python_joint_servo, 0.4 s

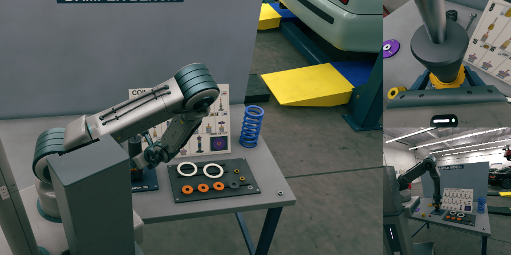R joints 115 60 29 131 65 20 6, 228 -311 106, 69 13 -71, 19 -98 0, 85. Torso joints 590. Base. Camera -647 178 1053, 60 -51 -62, -61 -79 6
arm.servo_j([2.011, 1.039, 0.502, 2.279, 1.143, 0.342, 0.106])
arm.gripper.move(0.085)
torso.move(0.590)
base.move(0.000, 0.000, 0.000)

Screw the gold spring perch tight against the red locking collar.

arm.servo_j([2.002, 1.036, 0.496, 2.275, 1.135, 0.351, 0.113])
arm.gripper.move(0.098)
base.move(0.000, 0.000, -0.001)
